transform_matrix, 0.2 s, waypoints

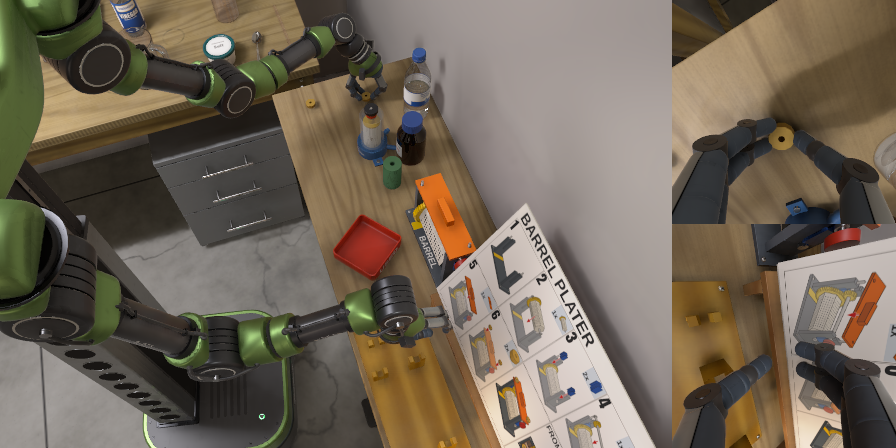R 647 -173 122, 63 12 -77, 75 14 64, 23, tips 0 -21 145, 12 20 146, -12 19 147. L 590 553 14, 0 0 -100, 93 -36 0, 17, tips 0 17 145, 12 -16 147, -12 -18 147. Base. Camera 492 -590 1356, -2 49 -87, 99 -9 -7
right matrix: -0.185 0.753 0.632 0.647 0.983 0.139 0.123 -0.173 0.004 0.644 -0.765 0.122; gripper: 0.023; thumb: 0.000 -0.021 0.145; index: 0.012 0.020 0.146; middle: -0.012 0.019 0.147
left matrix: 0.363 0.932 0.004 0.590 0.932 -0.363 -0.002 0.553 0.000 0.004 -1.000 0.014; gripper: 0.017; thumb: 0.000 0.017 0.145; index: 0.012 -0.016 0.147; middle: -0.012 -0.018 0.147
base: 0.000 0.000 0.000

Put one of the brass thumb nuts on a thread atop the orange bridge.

right matrix: -0.185 0.753 0.632 0.647 0.983 0.139 0.123 -0.173 0.005 0.644 -0.765 0.122; thumb: 0.000 -0.021 0.146; index: 0.012 0.020 0.147
left matrix: 0.363 0.932 0.004 0.590 0.932 -0.363 -0.002 0.551 0.000 0.004 -1.000 0.040; gripper: 0.002; thumb: 0.000 0.010 0.143; index: 0.012 -0.011 0.145; middle: -0.012 -0.013 0.145
